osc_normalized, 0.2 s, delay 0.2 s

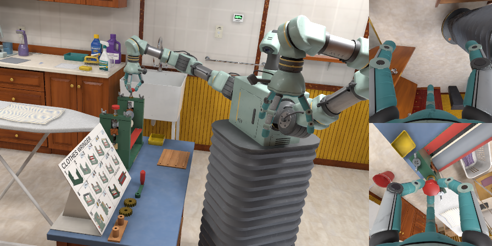R 403 -674 327, 1 0 -100, 100 -2 1, 30, tips 0 -21 145, 20 13 145, -21 13 145. L 270 407 529, 0 0 -100, 0 -100 0, 142, tips 0 82 147, 71 -41 147, -71 -41 147. Base. Camera 860 1124 840, -37 -86 -35, -93 37 9

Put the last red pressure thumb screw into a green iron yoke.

[0.004, 0.000, 0.000, 0.011, 0.003, -0.346, 0.78, 0.000, 0.000, 0.000, 0.000, 0.000, 0.000, 0.000, 0.000, 0.000, 0.000, 0.000, 0.000, 0.000, 0.000, 0.000, -1.00, 0.000, 0.000, 0.000, 0.000, 0.000, 0.000, 0.000, 0.000, 0.000, 0.000, 0.000, 0.000]
